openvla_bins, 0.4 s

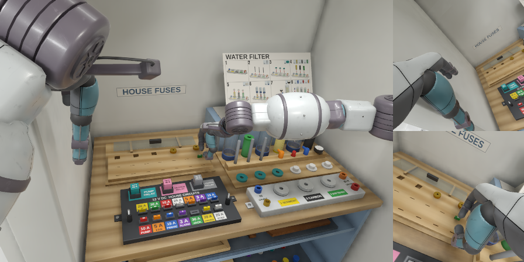R 27 84 985, -22 84 50, -26 -54 80, 9, tips 24 37 133, 26 78 135, 9 55 93. L -207 -14 459, -26 72 65, 32 70 -64, 119, tips 22 14 152, 30 -130 154, 6 -130 154. Base. Camera 650, 7 -85 -52

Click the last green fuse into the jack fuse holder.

122 129 160 129 125 127 19 128 128 128 128 128 128 128 128 128 128 128 128 128 128 128 255 128 128 128 128 128 128 128 128 128 128 128 128
